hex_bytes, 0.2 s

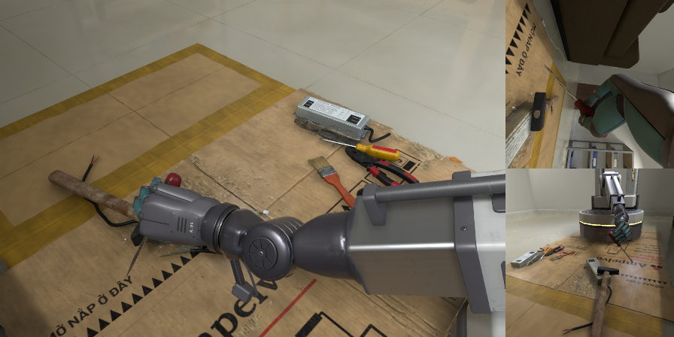R -145 467 414, -35 46 82, -93 -28 -23, 15, tips 17 29 122, 23 61 123, 3 57 123, -12 53 118, -27 57 107. Camera 655, 0 68 73, 100 0 0

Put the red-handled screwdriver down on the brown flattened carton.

80F8377F676B71B6C8FF08008008008008008008027ED7F7800800800800800800
